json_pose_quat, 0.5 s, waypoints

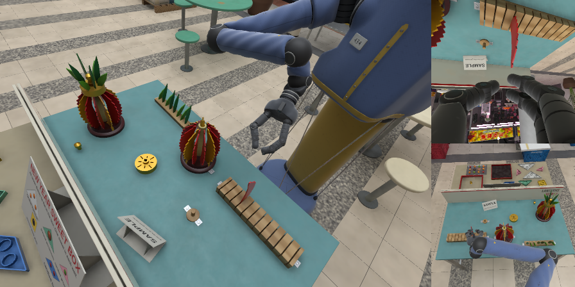R 663 133 291, 69 43 -58, -49 87 6, 12, tips 0 -18 176, 15 16 178, -15 17 178. Base. Camera 1059 447 813, -37 -54 -76, -90 42 13
{"arm": {"position": [0.663, 0.133, 0.291], "rotation": [0.434, -0.213, 0.864, 0.143], "gripper": 0.012, "thumb": [0.000, -0.018, 0.176], "index": [0.015, 0.016, 0.178], "middle": [-0.015, 0.017, 0.178]}, "base": [0.000, 0.000, 0.000]}

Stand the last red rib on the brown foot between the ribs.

{"arm": {"position": [0.654, 0.161, 0.276], "rotation": [0.435, -0.177, 0.875, 0.119], "middle": [-0.015, 0.017, 0.177]}}
